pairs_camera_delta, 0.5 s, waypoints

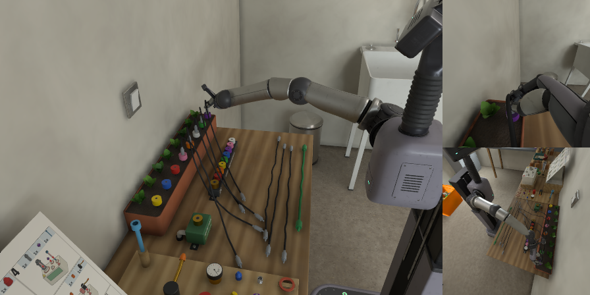R -60 -182 1453, -66 35 67, 46 -51 72, 3, tips 13 31 105, 20 45 106, 5 47 104, -8 34 52. Base. Camera 808, -5 -83 -56

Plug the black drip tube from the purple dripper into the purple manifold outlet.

position x=+28 y=-3 z=-23 rotation rx=-1.1 ry=+1.7 rz=+0.8 grip=+19 thumb thumb_x=+0 thumb_y=-9 thumb_z=+0 index index_x=+0 index_y=+11 index_z=-1 middle middle_x=+0 middle_y=+9 middle_z=+2 ring ring_x=+0 ring_y=+0 ring_z=+3 | base forward=+0 left=+0 turn_left=+0.0
